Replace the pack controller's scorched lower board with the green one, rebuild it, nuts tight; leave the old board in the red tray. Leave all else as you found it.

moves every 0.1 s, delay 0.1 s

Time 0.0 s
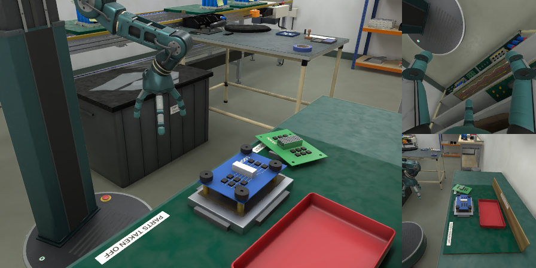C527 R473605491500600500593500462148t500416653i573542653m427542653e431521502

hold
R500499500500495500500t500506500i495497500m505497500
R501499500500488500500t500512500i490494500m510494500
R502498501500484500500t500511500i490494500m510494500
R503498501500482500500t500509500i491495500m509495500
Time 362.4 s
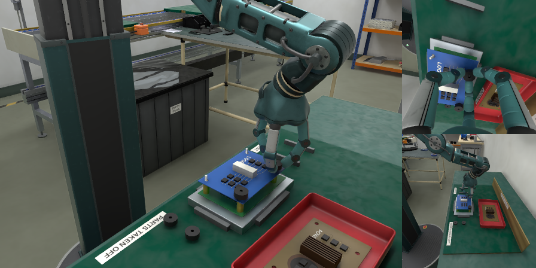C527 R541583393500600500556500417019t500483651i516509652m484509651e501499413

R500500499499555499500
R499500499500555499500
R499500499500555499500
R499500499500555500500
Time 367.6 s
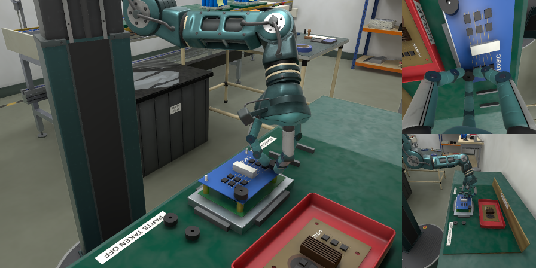C527 R541583393500600501499499600020t500481651i516509651m485509652e478520437

R500499499500555500500
R500499500500555500500
R500499500500555501500
R499499499501555501500
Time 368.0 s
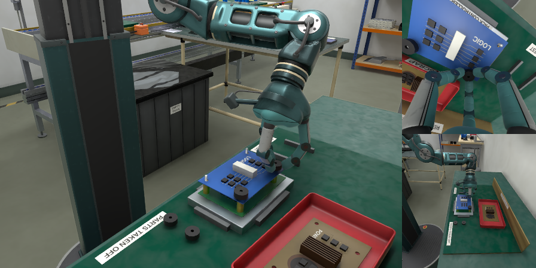C527 R541583393501600500573500568019t500482651i516509651m485509652e492513431

R499499499501554500500
R499499499500554500500
R499499500500555500500
R499499500501555500500
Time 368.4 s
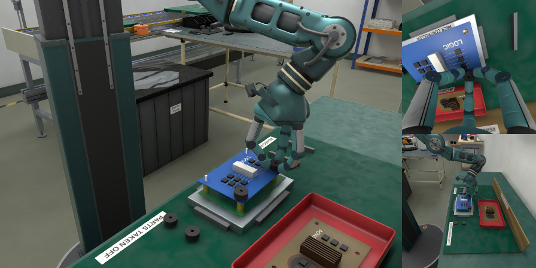C527 R541583393500600499600500492019t500482651i516509651m485509652e503501422

R499499500501555500500
R499499500500555499500
R499499500500555499500
R499499500501555499500
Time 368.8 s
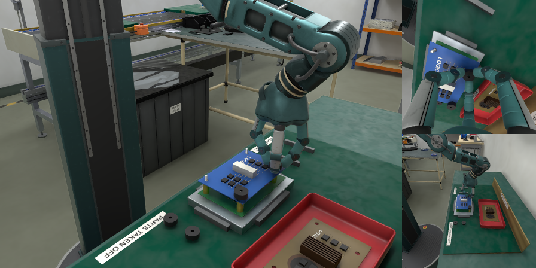C527 R541583393500600499561500421019t500482651i516509651m485509652e503498414

R499499500500555499500
R499499500500555499500
R499499500500555498500
R499499500500555498500
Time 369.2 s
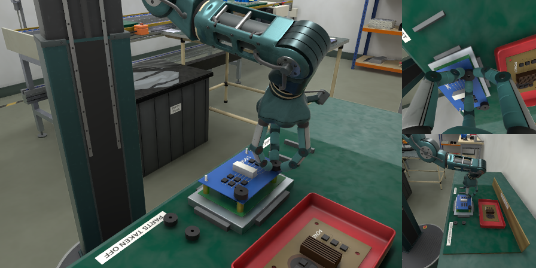C527 R541583393499600500483500401019t500481651i516509651m485509652e491508416

R500499500499556499500
R500499500499556499500
R500499500499556498500m511492493
R500499500499555499500t500508497i491494495m511492494
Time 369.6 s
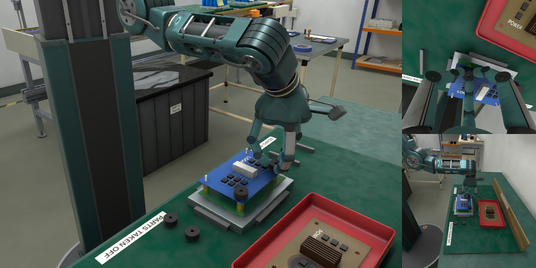C527 R540584393499600501416499446019t500481651i516509651m485509651e478517425

R500499500499554499500t500504498i496497498m505496497
R500499500498552499500t500500499i501500500m500500501
R500498500498540498500t500499500m499500500
R500498500498519498500t500499500i502501500m499501500
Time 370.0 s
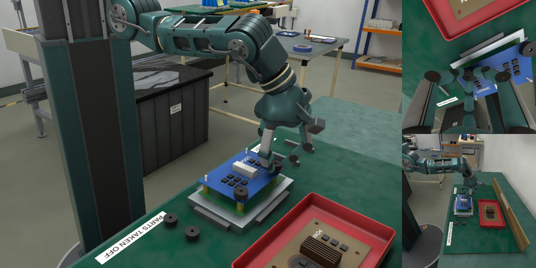C527 R540583393499600501402499521022t500480651i517510652m484509652e470522434

R500499500499494499500t500498500i502501500m498501499
R500500499500470500500t500497500i503502500m497502500
R500500499500455500500t500496500i503502500m497502500
R501500499500448500500m497502500
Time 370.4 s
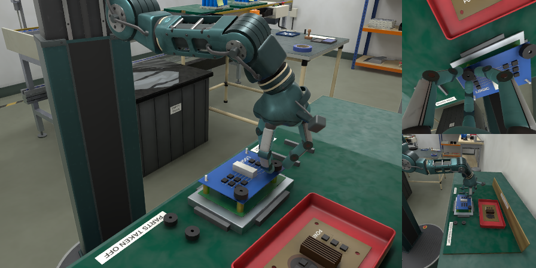C527 R540583393500600500400499501027t500477652i519511652m482510652e470522434

R501499499500446500500t500499500i502501500m497502500
R501499499500446499500t500499500i502501500m497502500
R501500499500446499500i502501501
R500500500500445500500
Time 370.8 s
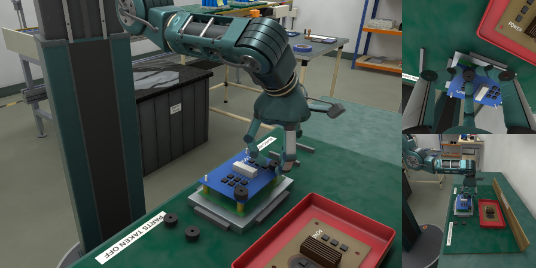C527 R540583393500600500431500428033t500475652i521512652m478512652e478517425

R500499500500445501500t500499501
R501499500500446500500
R501500500500446500500
R500500500500446501500
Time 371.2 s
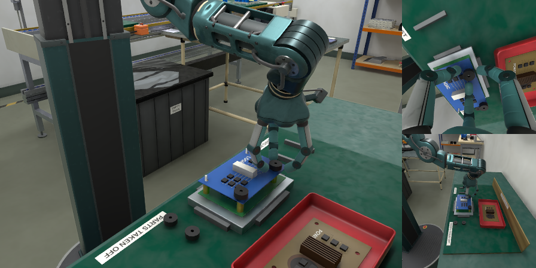C527 R541583393501600500507500400036t500473653i523513652m478513652e490508416

R500499500500446501500
R500499501500446500500
R500500501500445500500
R500500501500445500500
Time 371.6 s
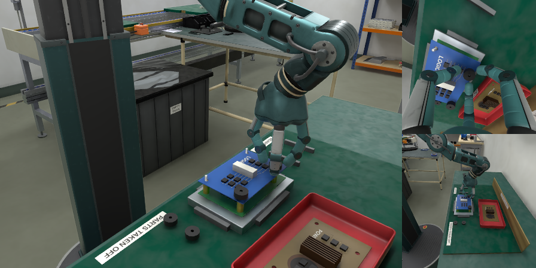C527 R540583393501600500578499437036t500473653i523513652m478513652e503498414

R501499501500446500500
R500500501499446500500
R500500500499445500500
R499500500499445501500
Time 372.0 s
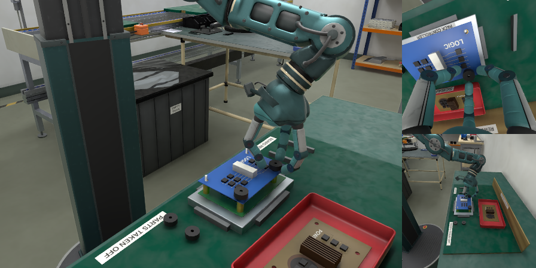C527 R541583393501600500600499505036t500473653i523513652m478513652e503502422

R499500500499446501500
R499501501500446500500
R499501501500446500500
R499500500500446500500
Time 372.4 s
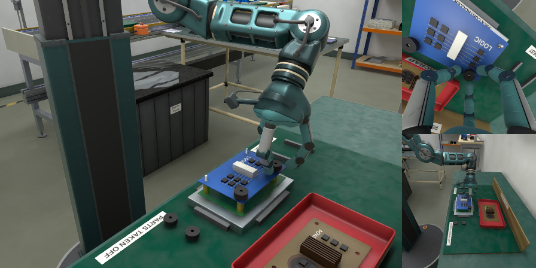C527 R541583393500600501555499583036t500473653i523513652m478513652e492513431

R499500500500446500500
R499500500500446500500
R499500500500446499500t500505500i497498500m502499501
R500500500500448499500t500506500i496498500m503498501
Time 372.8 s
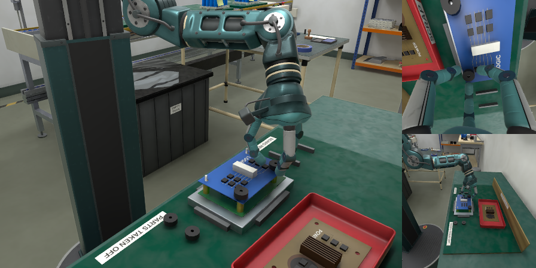C527 R541583393499600501476499597036t500474653i523513652m478513652e478520437

R500500500499453499500t500506500i496497500m504498500
R500500499499471499500t500505500i496497500m505497500
Rt500503499i497498499m503498499
R500500500500499500500t500506497i494496497m507496497
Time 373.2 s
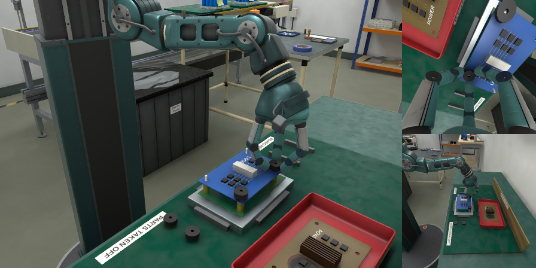C527 R541583393501600500429500570024t500480653i518510653m482510653e470522438

Rt500509496i490494495m510494495
R499500500500504500500t500507497i492496496m508495496
R499500500500521500500
R499500501500539501500
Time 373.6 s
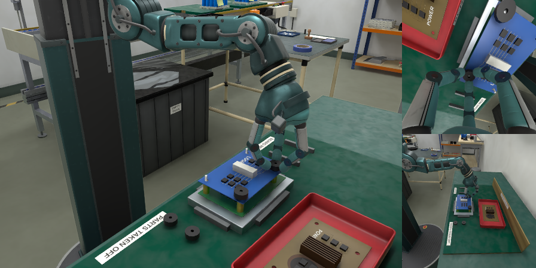C527 R541583393501600500434500575020t500482652i516509651m484509652e470522438

R500500501500550501500
R500500501500554500500t500508496i492495496m509495495
R500500501500555500500t500509496i491494495m510494494
R500500500500555500500i490494495m511494494
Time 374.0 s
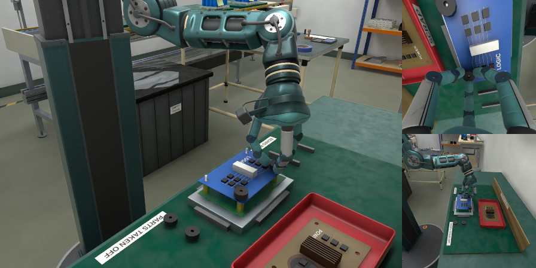C527 R541583393501600500503500600020t500482652i515509651m484509651e478520437

R500499500500555500500t500509496
R500499500501555500500
R501499500501555501500
R501499500500554501500
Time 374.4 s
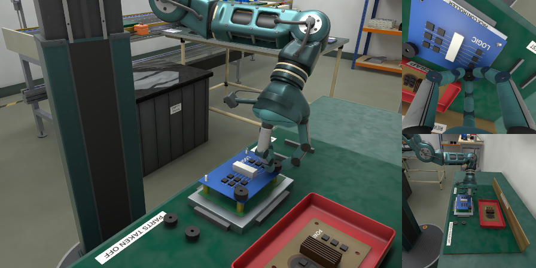C527 R541583393501600500576499565019t500482652i515509651m484509651e492512431

R500499499500554500500
R500499499500555500500
R500499499500555500500
R500499499501555499500
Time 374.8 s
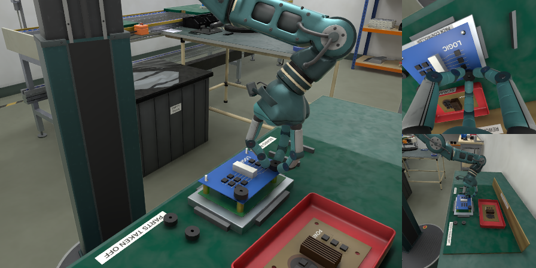C527 R541583393500600499599500488019t500482652i515509651m484509651e504501421

R500499499501555499500
R500499499500555500500
R500499499500555500500
R499500499500555499500
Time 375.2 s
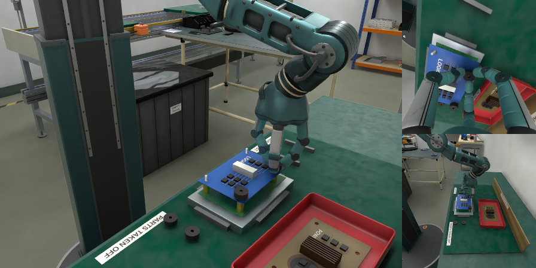C527 R541583393499600500558500418020t500482652i516509651m484509651e503498414

R499500499500555499500
R499499499499555499500
R499499499499555499500
R499500499499555499500
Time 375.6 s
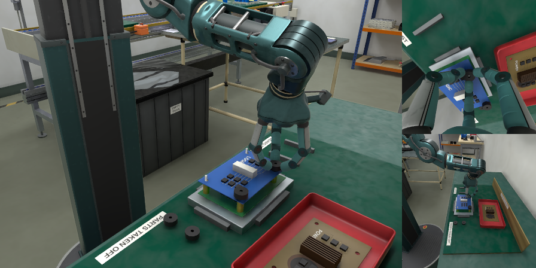C527 R541583393499600500479500402020t500482652i516509651m484509651e490508416

R498500499499555499500
R498499499499555499500
R498499500499555499500
R498499500499555499500t500508496i491495495m509494495
